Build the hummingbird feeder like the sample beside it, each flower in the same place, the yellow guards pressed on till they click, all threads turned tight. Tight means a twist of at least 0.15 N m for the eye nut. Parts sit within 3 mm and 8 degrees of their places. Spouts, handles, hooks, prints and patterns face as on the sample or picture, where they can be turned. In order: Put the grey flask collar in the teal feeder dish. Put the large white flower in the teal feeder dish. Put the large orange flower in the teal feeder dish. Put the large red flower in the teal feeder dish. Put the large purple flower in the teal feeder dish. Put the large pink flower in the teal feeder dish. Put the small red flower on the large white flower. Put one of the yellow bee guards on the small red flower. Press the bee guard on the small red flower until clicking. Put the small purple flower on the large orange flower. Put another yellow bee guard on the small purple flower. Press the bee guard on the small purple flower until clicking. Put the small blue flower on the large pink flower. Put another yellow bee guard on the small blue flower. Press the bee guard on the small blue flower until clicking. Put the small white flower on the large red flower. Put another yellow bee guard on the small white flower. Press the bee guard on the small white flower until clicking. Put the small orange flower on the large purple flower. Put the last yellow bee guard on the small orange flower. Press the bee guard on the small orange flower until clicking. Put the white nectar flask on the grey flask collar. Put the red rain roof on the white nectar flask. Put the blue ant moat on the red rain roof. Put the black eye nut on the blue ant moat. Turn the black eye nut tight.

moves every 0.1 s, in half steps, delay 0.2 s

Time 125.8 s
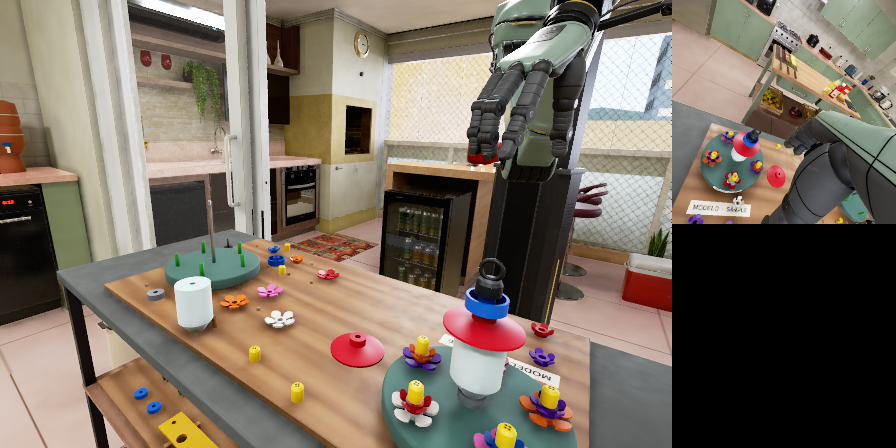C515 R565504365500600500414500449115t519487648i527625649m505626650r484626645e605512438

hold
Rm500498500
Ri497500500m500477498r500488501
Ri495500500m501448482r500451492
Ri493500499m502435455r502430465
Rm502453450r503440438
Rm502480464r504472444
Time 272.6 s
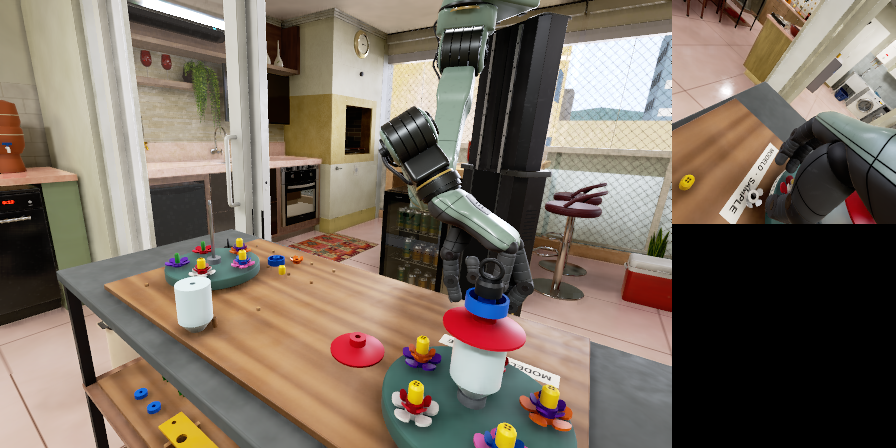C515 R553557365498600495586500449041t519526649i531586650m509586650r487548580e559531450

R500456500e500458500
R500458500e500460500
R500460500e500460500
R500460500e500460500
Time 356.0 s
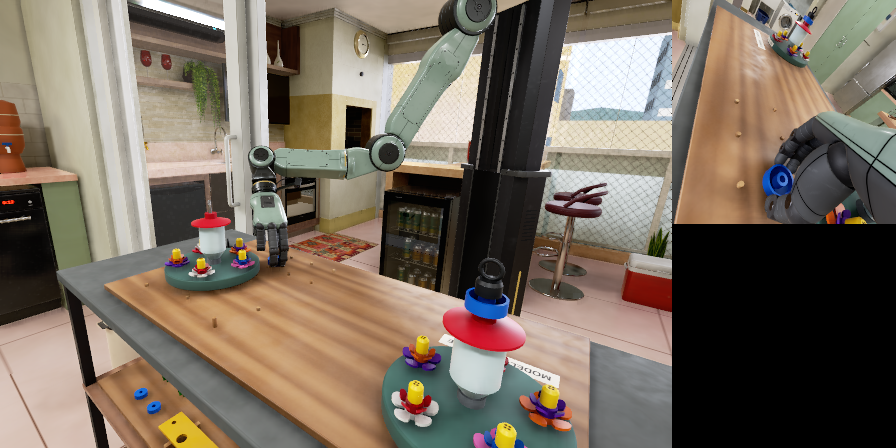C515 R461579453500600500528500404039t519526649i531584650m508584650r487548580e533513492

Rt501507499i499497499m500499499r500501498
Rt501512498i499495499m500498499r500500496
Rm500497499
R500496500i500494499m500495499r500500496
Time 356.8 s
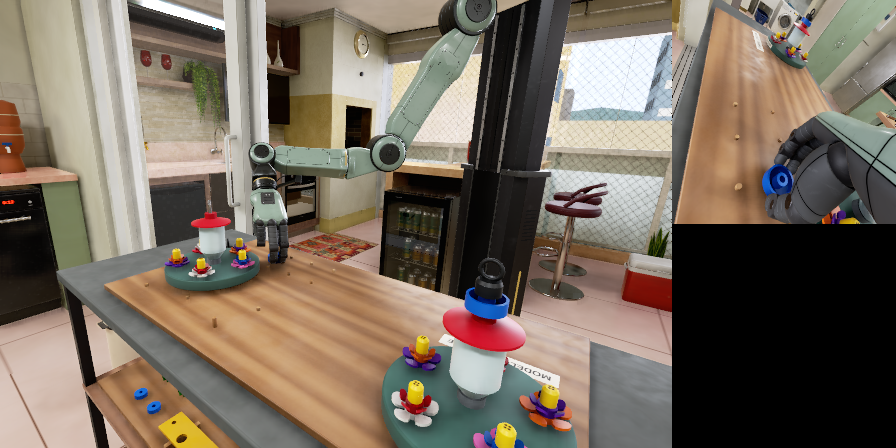C515 R461574453500600500526500403037t520527648i531583650m508584650r487548573e534514492

R480408490500528500500r500501497
R467408481499528497500
R451414473499530497500r500501497
R440420467500530500500
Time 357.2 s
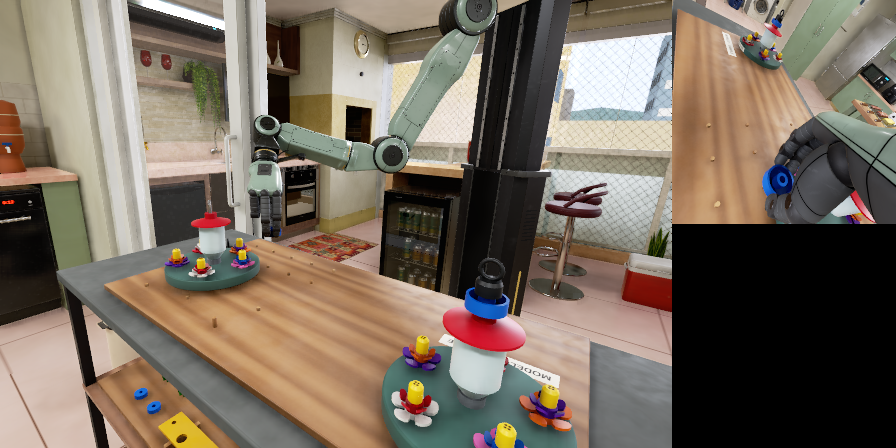C515 R457554451500600500507500400037t520527648i531583650m508584650r487550570e534514492

R435428465500530500500
R433432464500528500500r500501499
R433438464499528502500
R432442465499528502500
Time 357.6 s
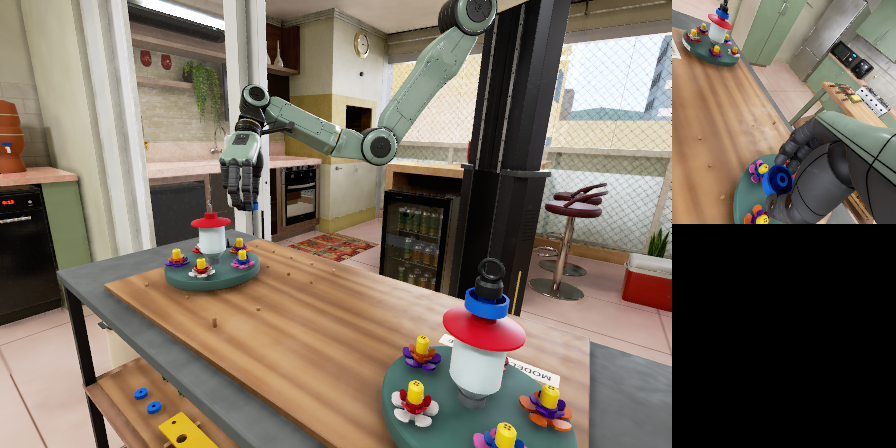C515 R443538443501600500484501401037t520527648i531583650m508584650r487551568e523507488

R439454469499524502500
R448468474499520502500
R466494483499514502500
R485514490501508503500
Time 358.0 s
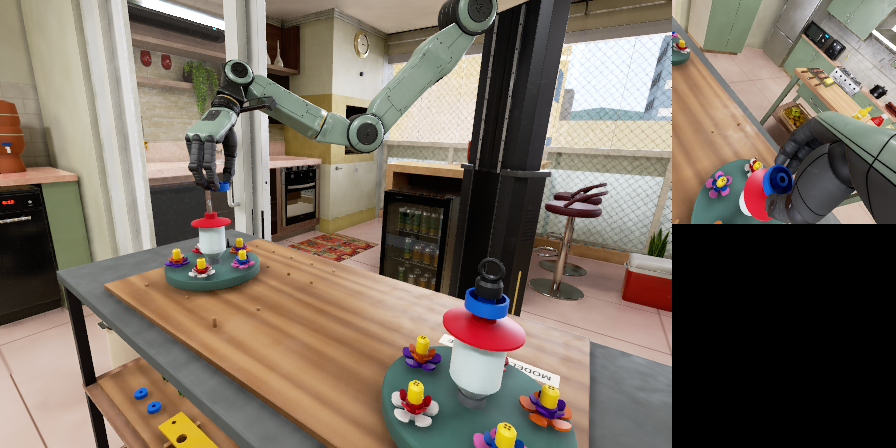C515 R430528437501600500466500406037t520527648i531583650m508584650r487551567e514499484

R497518496499504502500
R500508500499502502500
R499502502
hold
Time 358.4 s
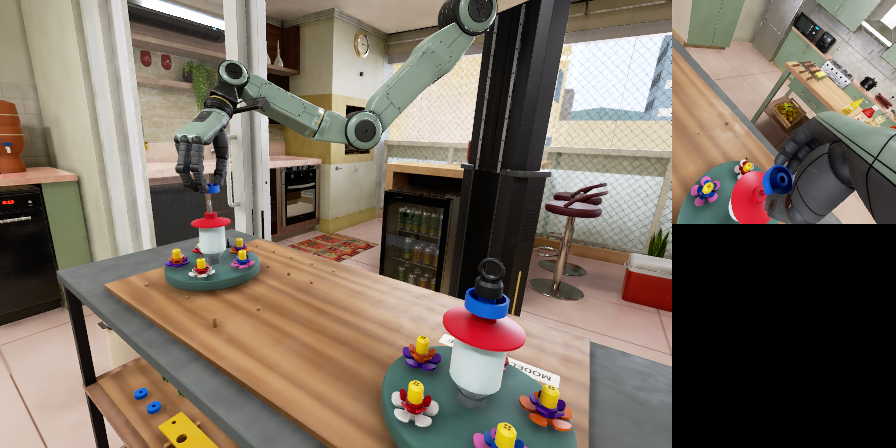C515 R428530435500600500461500408037t520527648i531583650m508584650r487551567e514499483

hold
R500514500
R498528499
R498524499
R498512499
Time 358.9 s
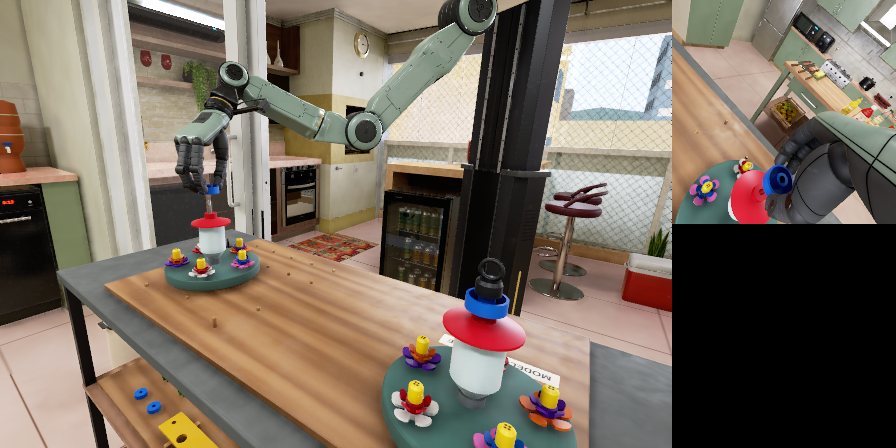C515 R428532435500600500462500408037t520527648i531583650m508584650r487551567e515500483

R501504498
R503502499
R504500502
R503500504
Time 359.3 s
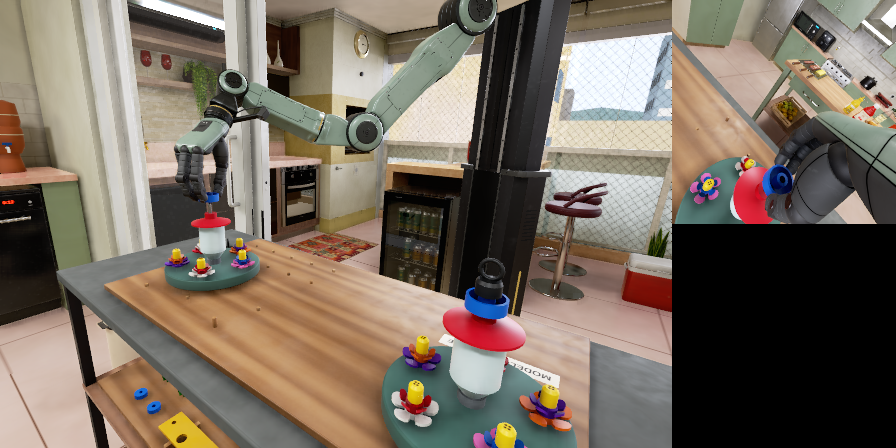C515 R428535435500600500462500408037t520527648i531583650m508584650r487551567e515500483

R501502503
R499502502
R497502501501500498500t499510499
R496502500
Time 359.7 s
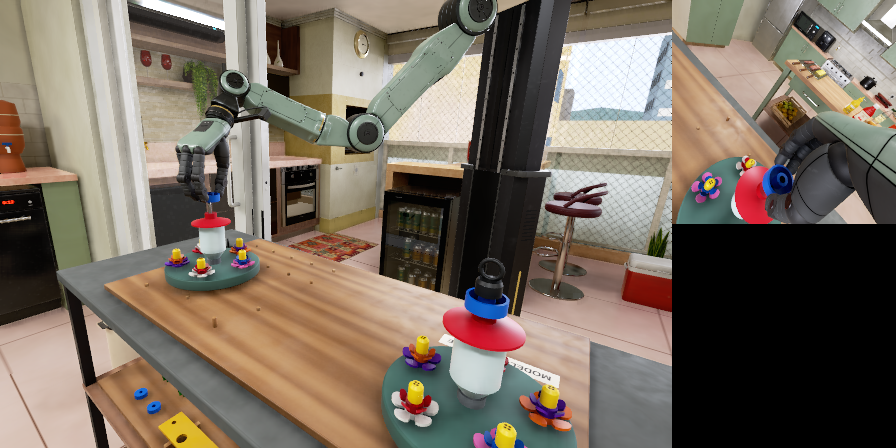C515 R428535436500600500462500408037t520527648i531583650m508584650r487551567e516501483

R497508496
R499514497
R503512499
R503504499
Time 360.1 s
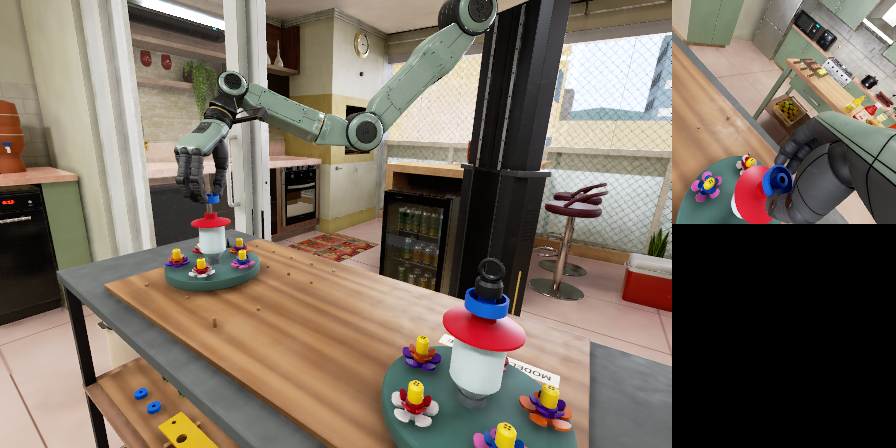C515 R427536435501600500462501408038t518527649i531583650m508584650r487551567e515500483

R504502500
R504502502t502510498i500495499
R501502503
R498502504
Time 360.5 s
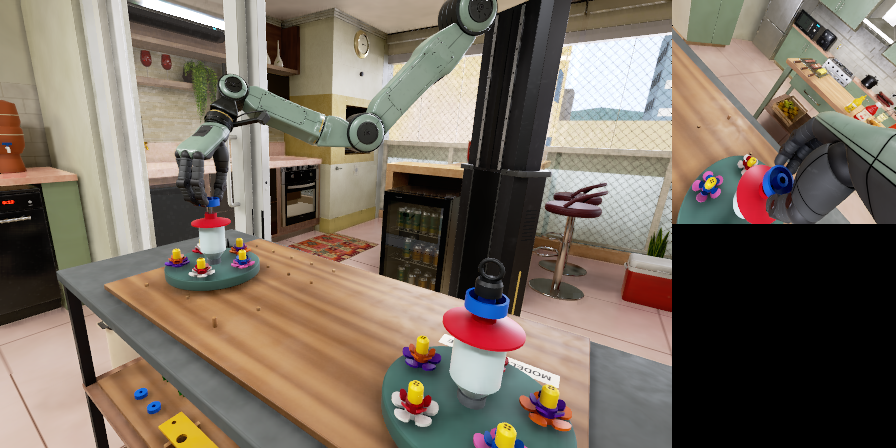C515 R428538435500600500462500408038t518527649i531583650m508584650r487551567e516501483

R497502501
hold
R498502499
R501506498
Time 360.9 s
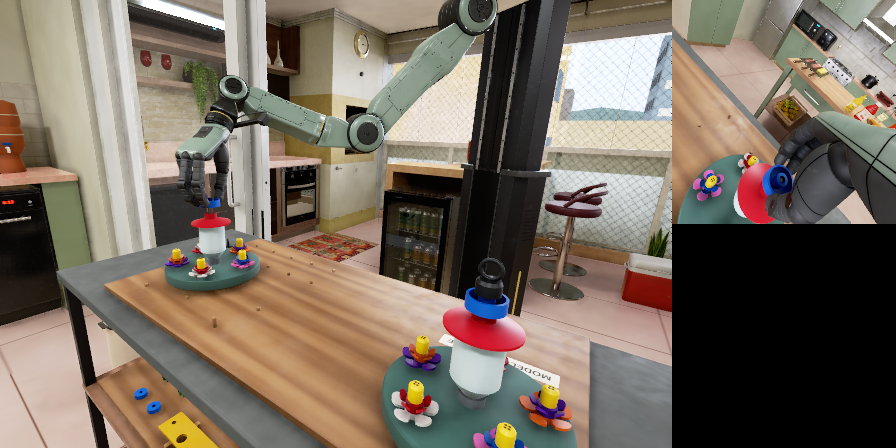C515 R427538436500600500462500408037t519527649i531583650m508584650r487551567e516501483

hold
hold
hold
R500508500
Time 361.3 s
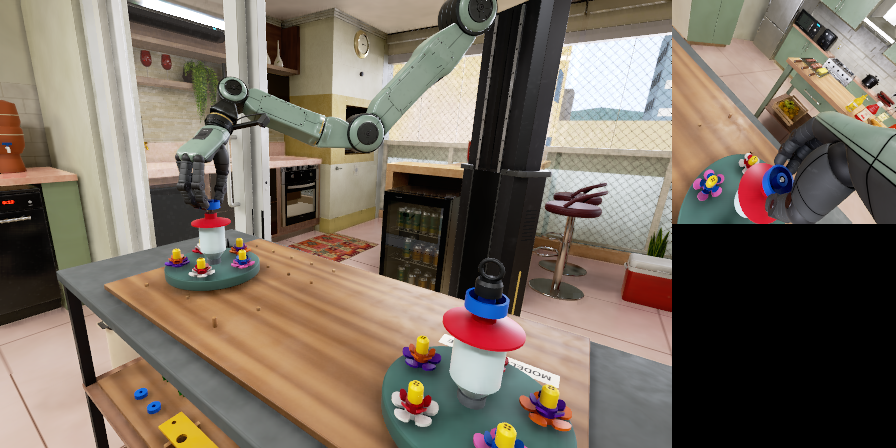C515 R428539435500600500462500408037t519527649i531583650m508584650r487551567e516501483

R500518500
R500516500
R500508500
hold
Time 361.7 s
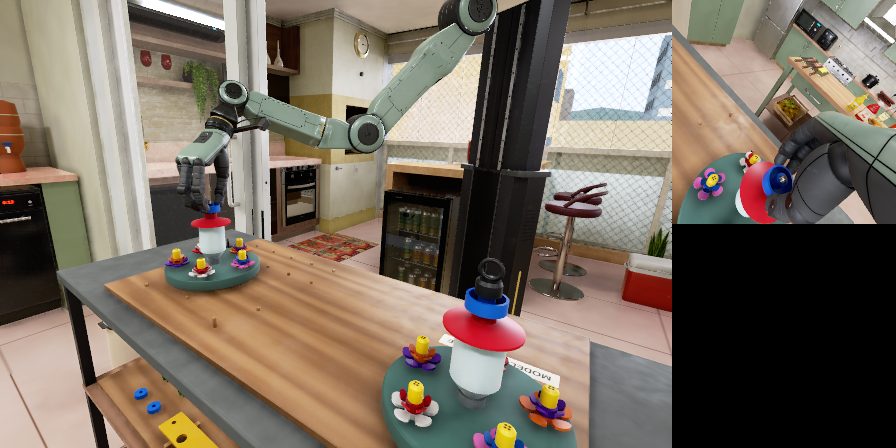C515 R427542435500600500462500408037t519527649i531583650m508584650r487551567e516501483

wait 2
Rt501505499i499497499m500498499
Rt500501500i500499500m500499500
Rt500499500i500501500m500501500
Rm500501500
Rt500499500i500501500m500502500
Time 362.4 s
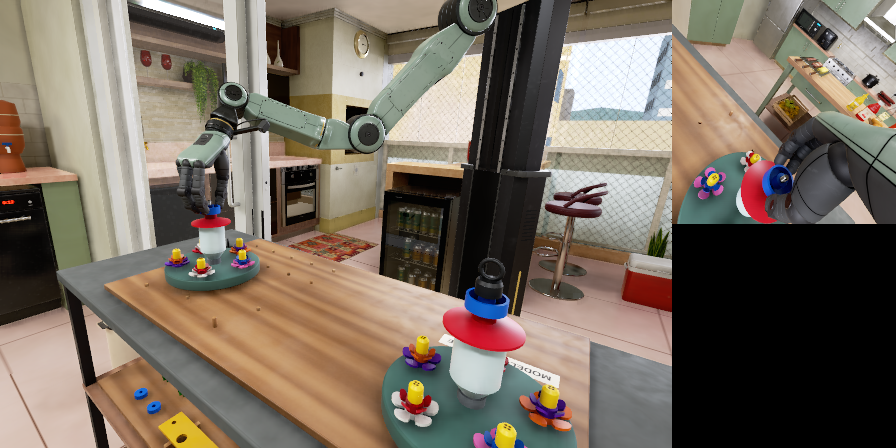C515 R427542435500600500462500408039t519526649i531584650m508584650r487551567e516501483

Rt500499500i500502500
Rt500495500i500506500m500505500r500500501
Rm500505500r500498506
Rt500497500r500499506
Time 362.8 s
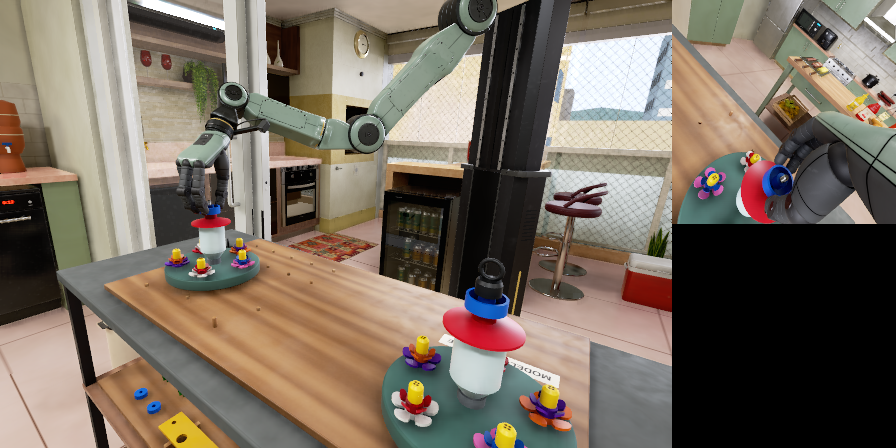C515 R427542435500600500462500408042t519525649i531586650m508586650r487551567e516501483

Ri499501500r500499506
Rr500499506
Rr500499506
Rt501501500r500499504
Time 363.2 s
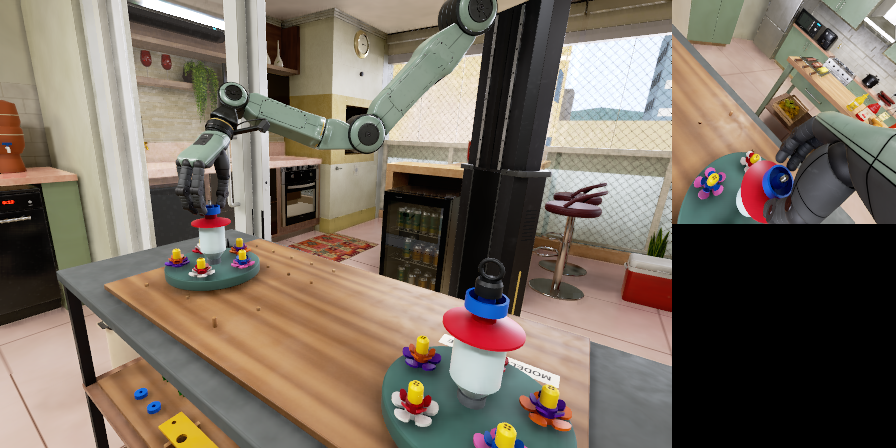C515 R427542435500600500462500408051t519521649i531591650m508591650r487550574e516501483

hold
R500488500
R500468500500502500500
R492456507500512500500
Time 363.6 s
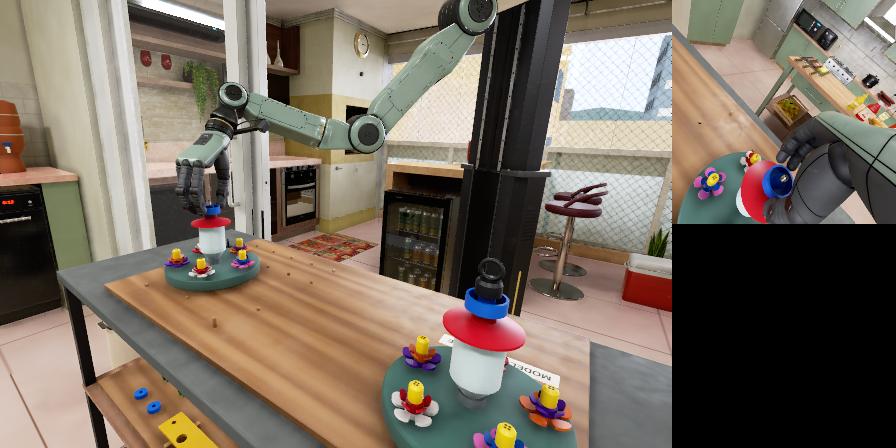C515 R427541435500600500462500408050t519521649i531591650m508591650r487549579e516501483

R478458516500524500500
R469480529500530500500t500504500i500496500m500496500
R464514540500532500500t500505500i500495500m500494500
R471540548500534500500t500505500i500495500
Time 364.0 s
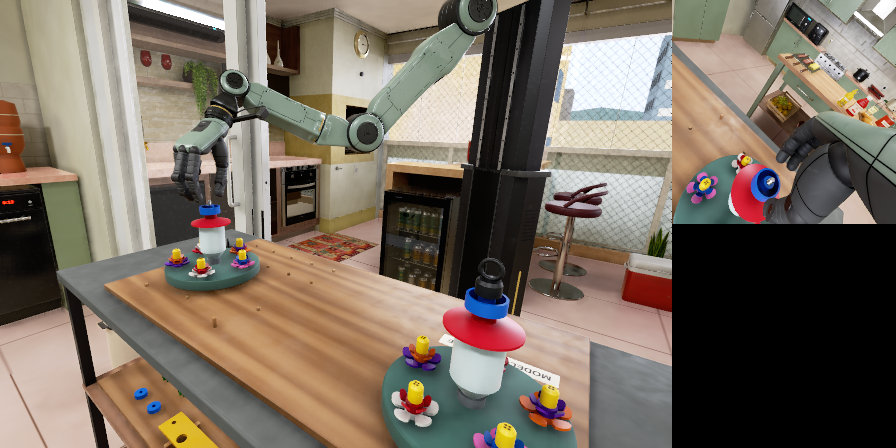C515 R424533438500600500450500413050t520522649i531590650m508591650r487549579e515500484

R485550555500534500500t500504499m500498499
R498550557501534503500t500501500m500499500
R508548556501534503500t500501500
R514548556502532501500
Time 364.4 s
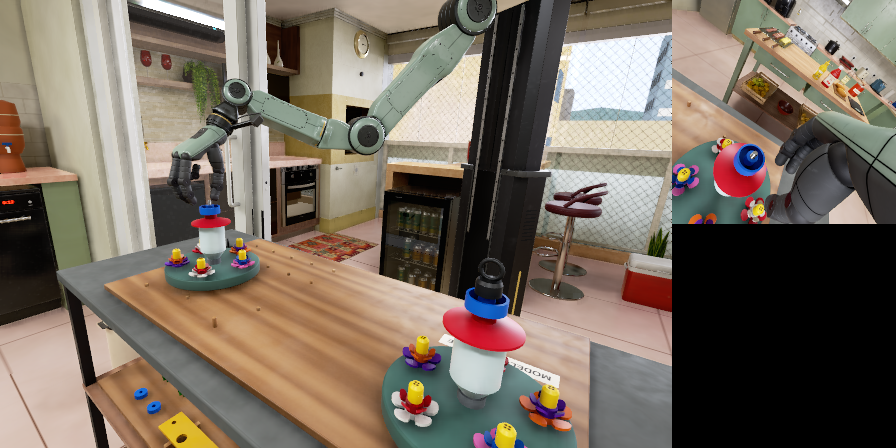C515 R419542449501600500430501429039t520528649i530585650m508585650r487549579e520505488

R517550556500532500500
R515550555500534500500
R514552552502534501500
R514554543502530501500
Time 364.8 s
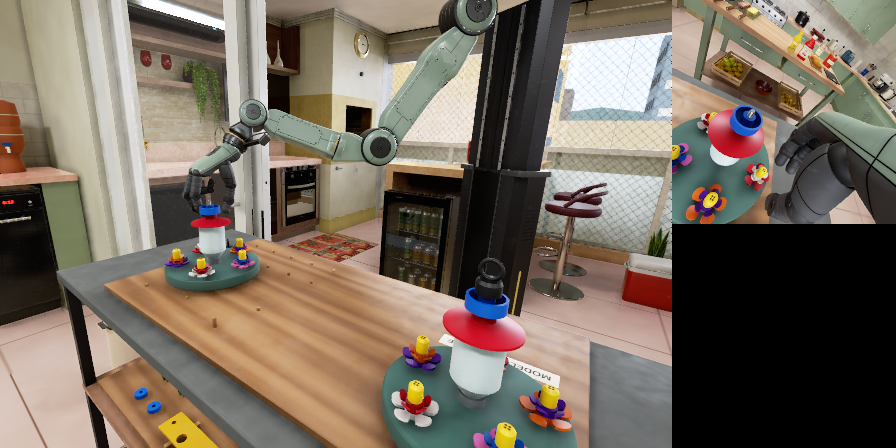C515 R422552461501600499414500449038t520528649i530585650m508585650r487549579e530512492

R510554532502528501500
R506548519502524501500
R503542508500516500500
R501528503500510500500
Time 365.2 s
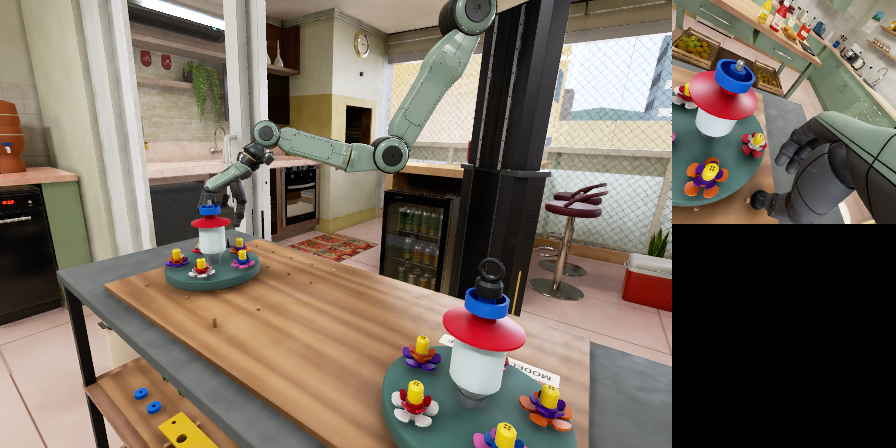C515 R425565471500600500404500472038t520528649i530585650m508585650r487549579e537516493

R500512500
R501502498
hold
hold
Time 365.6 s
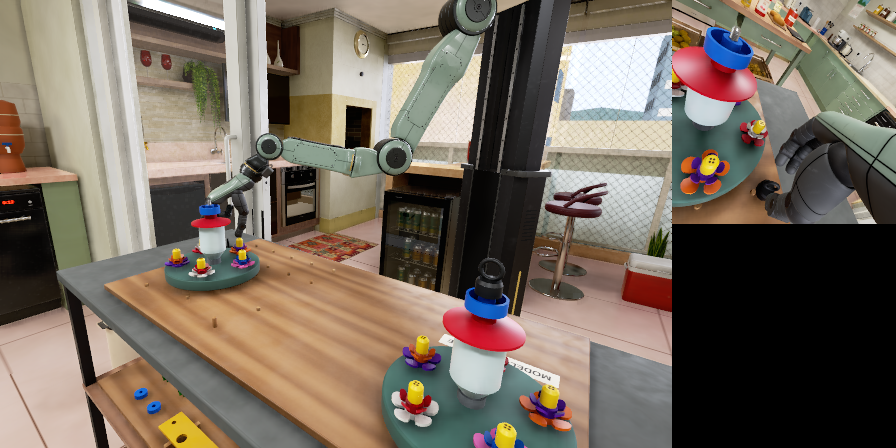C515 R425569471500600500403500476038t520528649i530585650m508585650r487549579e538516493

R502520501
R502540501t500502500i500498500m500498500
R502546501t500505500i500494500m500494500
R500540500
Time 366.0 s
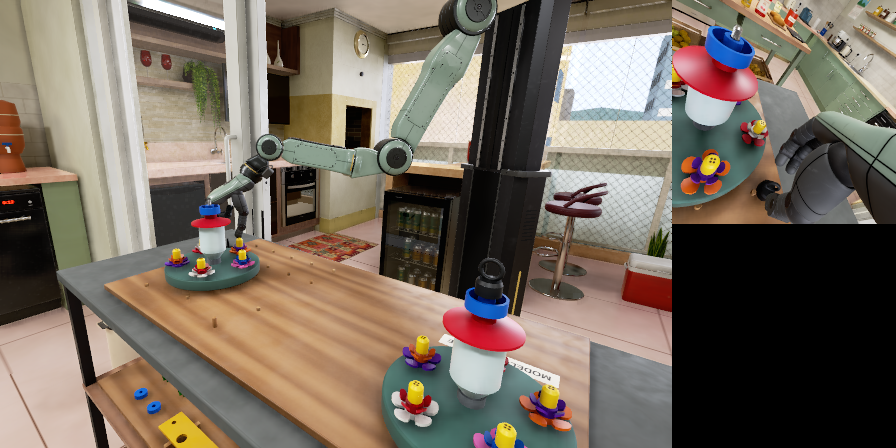C515 R425572471500600500403500476038t520528649i530585650m508585650r487549579e538516493

R500526500t500505500i500494500m500494500
R500510500t500504500i500494500m500494500
Rt500504500i500494500m500494500
Rt499504500i500494500m500494500
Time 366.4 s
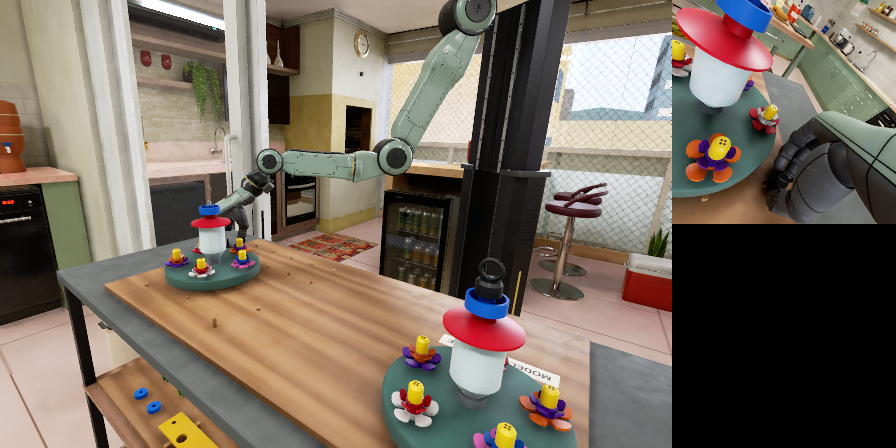C515 R425579471500600500403500476024t520534649i531577650m508577650r487549579e538516493

Rt500501499i500499499m500499499
Rt500507498i500498499m500497498r500500499
Rt501512496i499496498m500496497r500500496
Rt501514496i499494498m500494497
